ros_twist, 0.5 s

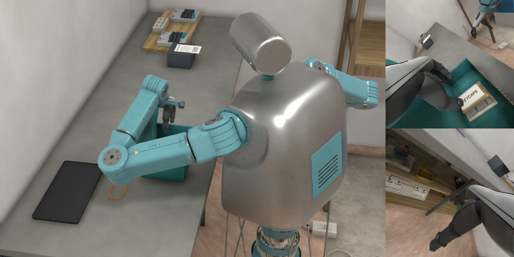R 332 -357 743, 0 0 -100, 100 0 0, 96, tips 15 -12 123, 21 106 124, 4 106 125. L 415 90 972, 0 1 -100, -49 87 1, 53, tips 15 -13 124, 21 -81 125, 4 -80 125. Base. Camera -700 1307 2026, 53 -65 -54, -77 -64 1

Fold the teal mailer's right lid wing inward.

right_twist: {linear: {x: 0.000, y: 0.000, z: 0.020}, angular: {x: 0.00, y: -0.01, z: 0.00}}
right_gripper: {position: 0.096}
right_thumb: {thumb_x: 0.000, thumb_y: 0.000, thumb_z: 0.000}
right_index: {index_x: 0.000, index_y: 0.000, index_z: 0.000}
right_middle: {middle_x: 0.000, middle_y: 0.000, middle_z: 0.000}
left_twist: {linear: {x: 0.000, y: 0.001, z: 0.022}, angular: {x: 0.00, y: -0.01, z: 0.00}}
left_gripper: {position: 0.053}
left_thumb: {thumb_x: 0.000, thumb_y: 0.000, thumb_z: 0.000}
left_index: {index_x: 0.000, index_y: 0.000, index_z: 0.000}
left_middle: {middle_x: 0.000, middle_y: 0.000, middle_z: 0.000}
cmd_vel: {linear: {x: 0.000, y: 0.000}, angular: {z: 0.000}}
